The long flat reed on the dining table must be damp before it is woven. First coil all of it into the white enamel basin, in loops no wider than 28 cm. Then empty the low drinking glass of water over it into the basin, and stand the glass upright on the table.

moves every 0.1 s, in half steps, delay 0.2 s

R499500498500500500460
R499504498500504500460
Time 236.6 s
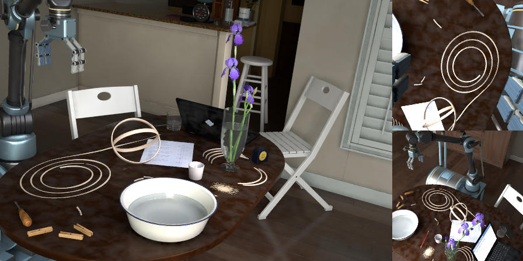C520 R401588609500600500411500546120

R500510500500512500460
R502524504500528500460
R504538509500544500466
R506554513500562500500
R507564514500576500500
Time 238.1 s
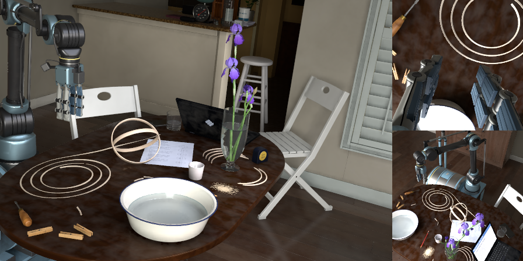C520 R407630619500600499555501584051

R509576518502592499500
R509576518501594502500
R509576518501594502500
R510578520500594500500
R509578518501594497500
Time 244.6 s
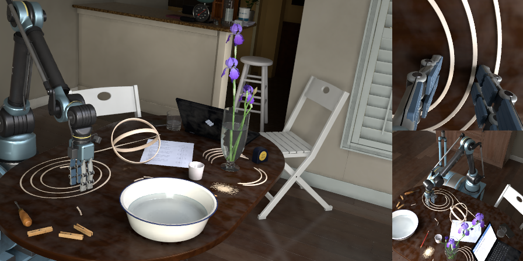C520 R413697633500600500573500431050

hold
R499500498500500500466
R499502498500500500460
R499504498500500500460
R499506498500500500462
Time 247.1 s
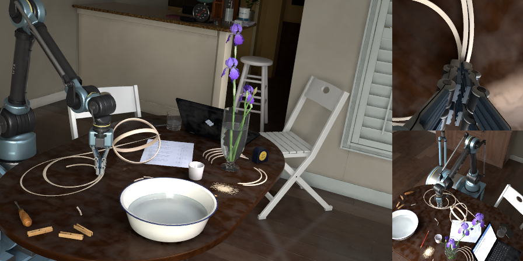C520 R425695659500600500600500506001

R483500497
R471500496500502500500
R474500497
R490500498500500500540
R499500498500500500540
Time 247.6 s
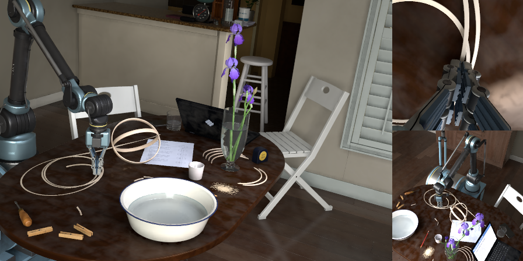C520 R421695659500600500600500505001

R499498498500500500540
R499498498500500500540
R499498498500500500531
hold
hold
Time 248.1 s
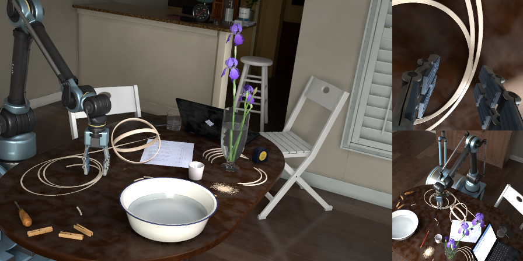C520 R421695659500600500600500505076

hold
hold
R504500498
R508500498
R511500499
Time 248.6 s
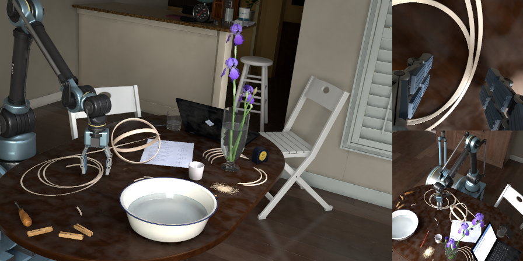C520 R421695659500600500600500505075

R511502499
R506510499
R502518499
R499514498
R499506498500500500475
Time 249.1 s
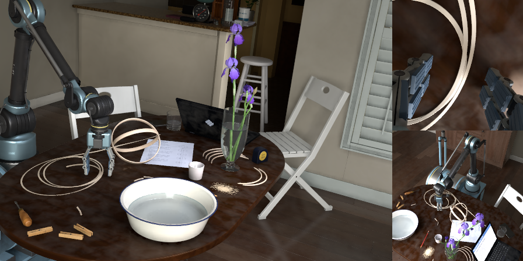C520 R423697659500600500600500505075

R499498498
R499496498502500499460
R499500498502500499490
R499508498500500500460
hold
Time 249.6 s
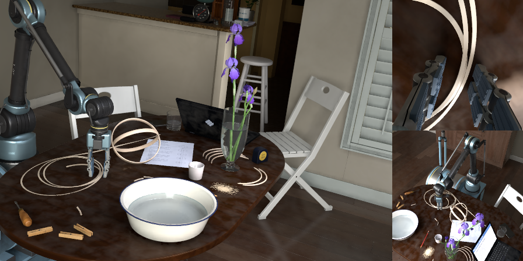C520 R423697659500600500600500505037

R499506498
hold
hold
hold
hold
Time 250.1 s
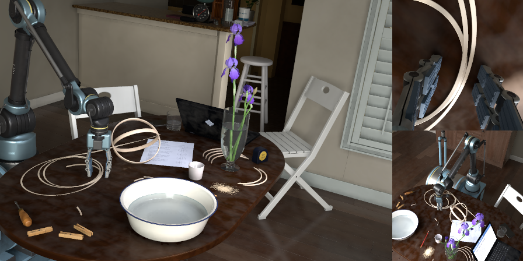C520 R423697659500600500600500505054

hold
hold
hold
R499504498
hold
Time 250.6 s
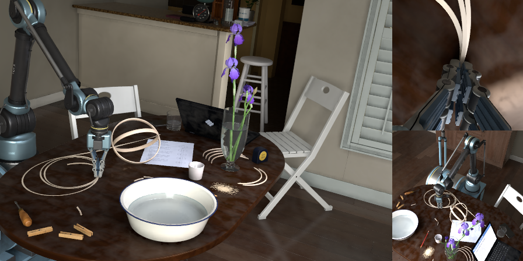C520 R423697659500600500600500505002

hold
hold
hold
R498500505500494500500
R498494514500484500500
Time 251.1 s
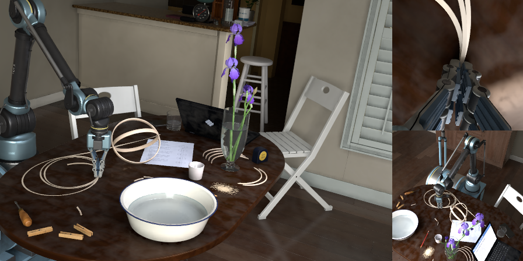C520 R423697659500600500600500505002

R497482530500468500500
R497472544502454499500
R491476560502440499500
R484486568502428499500
R473494569500422500500
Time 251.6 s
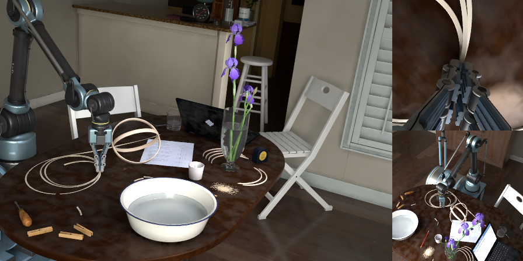C520 R423693668500600500594500535002

R464498564500420500500
R456500557500420500500
R451500550502420499500
R447498541502420499500
R444498532500420500500
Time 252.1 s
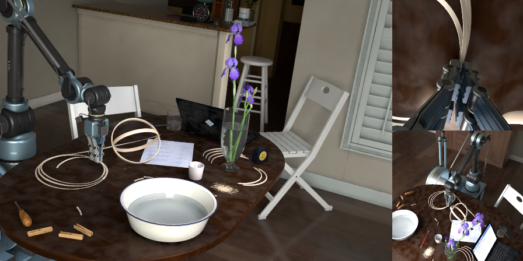C520 R414693684500600500550500587002

R441500520500420500500
R438500510501420502500
R437500499501420502500
R440502491500422500500
R447508483500428500500
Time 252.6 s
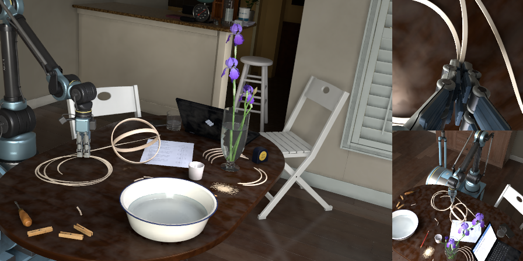C520 R399692689500600500483500599002

R455512482498436501500
R469512482498454501500
R480508487498470501500
R490504494500486500500
R496500497
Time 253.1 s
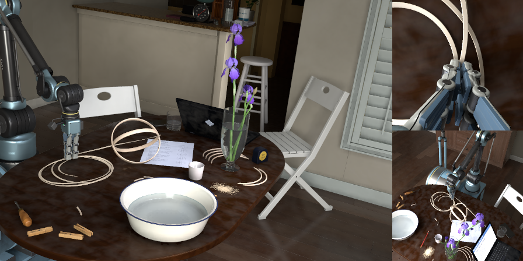C520 R390695686501600500440500580002

hold
hold
hold
R499500498501500502540
R497500499499500503540
R495500503501500502540
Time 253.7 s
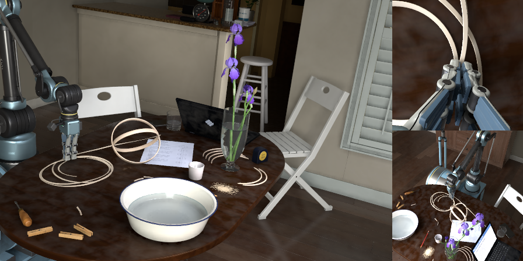C520 R389695685500600500438500579004

R491500509500500500540
R490500512500500500533
R488502512
R492508506
R496514502
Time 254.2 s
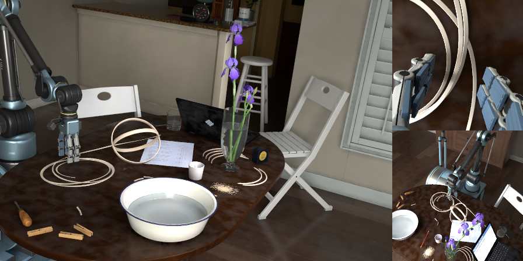C520 R387695688499600500438500578075

R499512498
R499504498500500500475
R499498498
R499498498501500502490
R498502496501500502460
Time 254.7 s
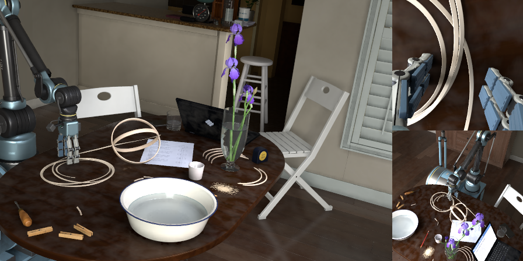C520 R387697688500600500438500579066

R500504496500500500460
R499506498500500500460
R497510499501500502490
R499508498501500502490
R499510498500500500490
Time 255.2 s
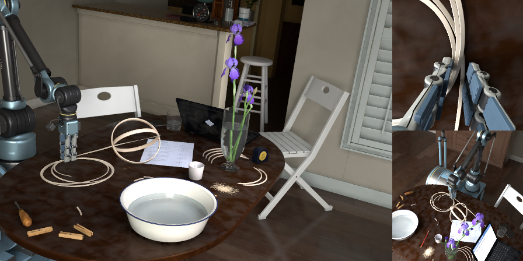C520 R387696688500600500438500578023

R499510498500500500490
R499508498501500502490
R499508498501500502490
R499508498500500500490
R496508500500500500495
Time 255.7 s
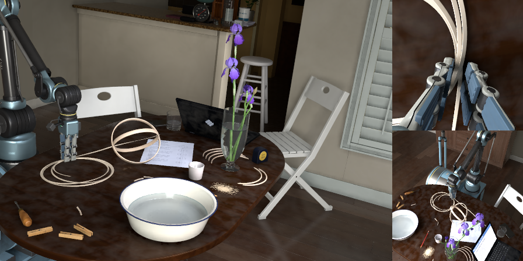C520 R387697688500600500438500579011

R497508499501500502495
hold
hold
R500498491500498500500
R499488485500498500490
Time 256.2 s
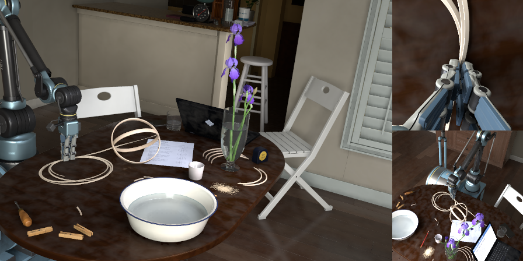C520 R387697688499600500438500579004

R501468470500496500500
R500450460500494500500
R501440453500492500500
R501436448499492498500
R502438450499494498500
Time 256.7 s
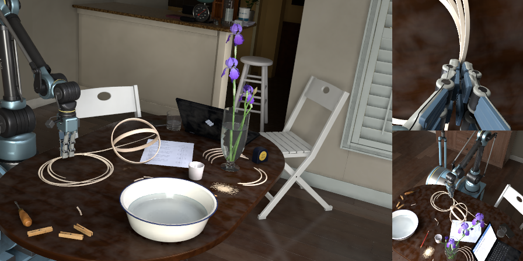C520 R387688681500600501435499576003

R500442455498494501500
R501456466498496501500
R500472478
R498488487500498500500
R499496494500498500500
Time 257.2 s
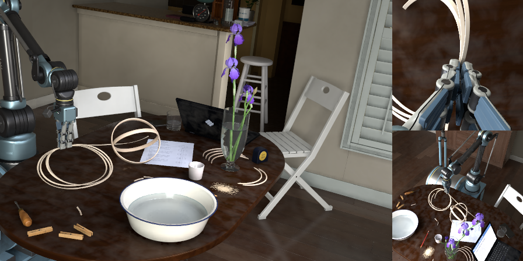C520 R388676672500600500432500573003

hold
hold
hold
hold
hold
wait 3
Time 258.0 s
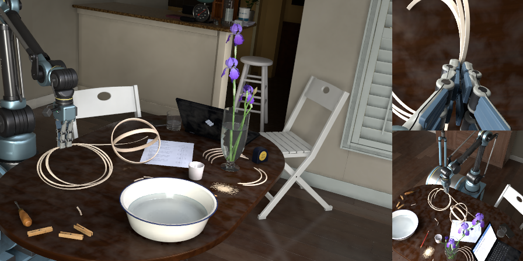C520 R388676671500600500431500573003

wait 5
R496488493
R492472484
R487446469500498500500
R483424455
R479402443500496500500
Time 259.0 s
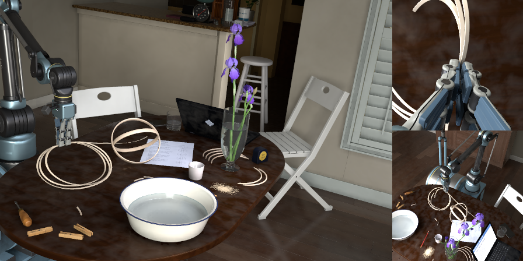C520 R387670669500600500431500572004

R476386436500496500500
R475378430500496500500
R474376428498496501500
R474376428498496501500
R475376430
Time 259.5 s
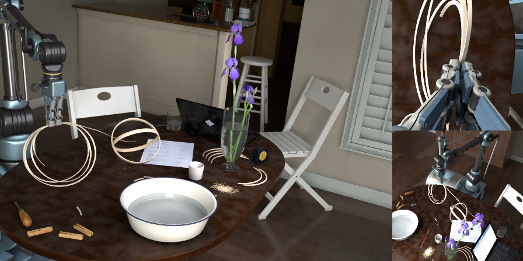C520 R381643653500600501429500570003

R484374435500504500500
R496370442500514500500
R517366452500526500500
R533366462498538501500
R550370475498550501500
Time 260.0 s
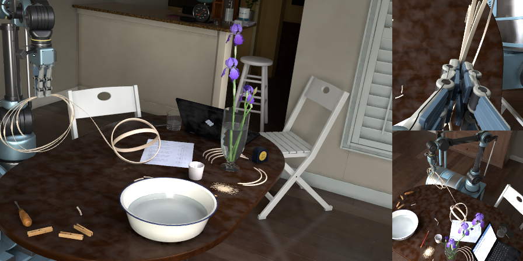C520 R378611639501600501434500575003

R562374485500560500500
R572376492502566499500
R576380492501568497500
R583392488500568496500
R590408483499568494500
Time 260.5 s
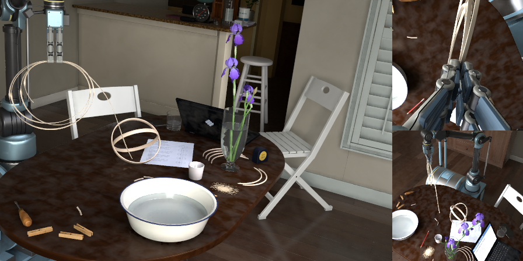C520 R394579635500600500479500598003

R600430478497568490500
R609452472496566487500
R613474467494564483500
R613488463493560481500
R606496466493554481500
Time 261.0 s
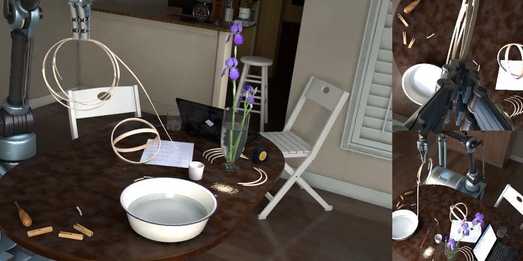C520 R418563630507600495535502594003

R592498469494546483500
R566500479494534487500
R541500484496522493500
R521500492
hold
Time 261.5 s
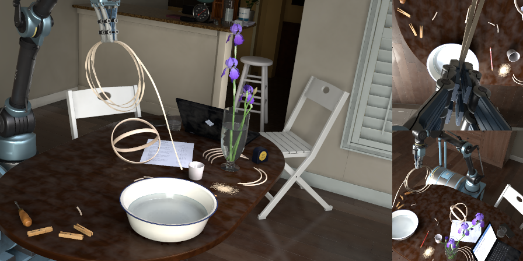C520 R437562624515598486565501576003

hold
hold
hold
hold
hold
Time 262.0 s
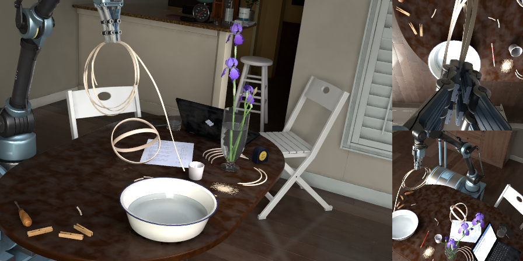C520 R439563624515598486566501575003

hold
hold
hold
hold
hold
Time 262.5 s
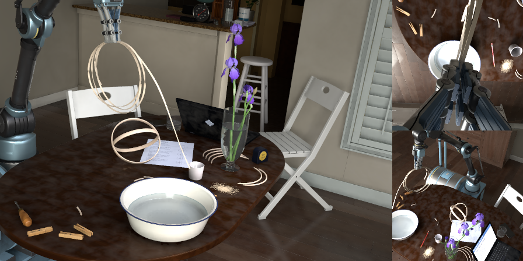C520 R439563624515598486566501575003

hold
hold
hold
R500500496
R501510493
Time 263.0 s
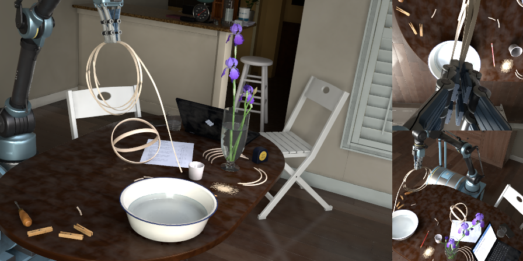C520 R439563624515598486566501575003

R504526489504498503500
R506550486505494506500
R513572480507490510500
R516586479507488510500
R517590476510488511500
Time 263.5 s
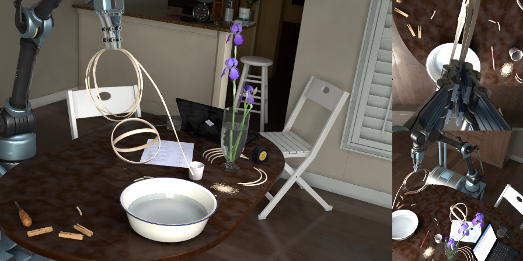C520 R440572621512599489563501578003

R516590474510488511500
R518590473508488512500
R524586471507480510500
R534578465504470509500
R548560452500456504500
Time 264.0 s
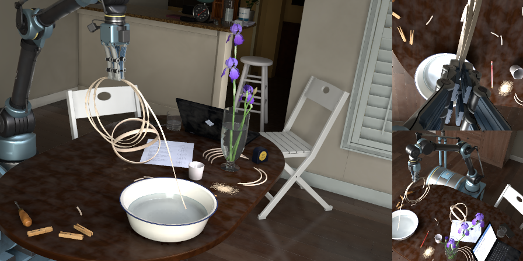C520 R445595616504600497553501585004

R563542447494442501500
R570528439491432495500
R574520442488428495500
R573516444486428494500
R574512455483430493500
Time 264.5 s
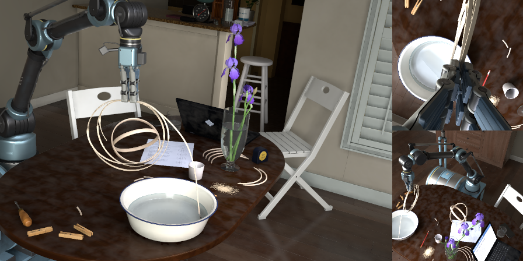C520 R460606603505600495506505600004

R574512464480430492500
R574512475479430493500
R577516485477430494500
R578522491476430496500
R578526495474430497500
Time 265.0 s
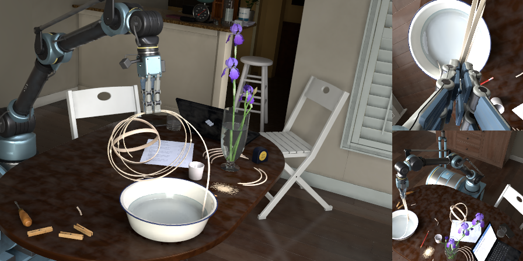C520 R479610595516598485449521583003

R579530497475430499500
R574532497476432501500
R572536496477432502500
R563542496478430504500
R554546492478430509500
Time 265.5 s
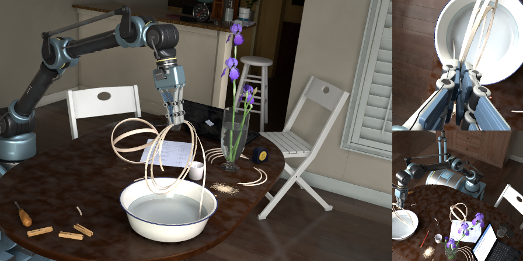C520 R498618594526594478412533534003

R541548489478434511500
R535548490481442511500
R523536493486458509500
R515524495492472506500
hold
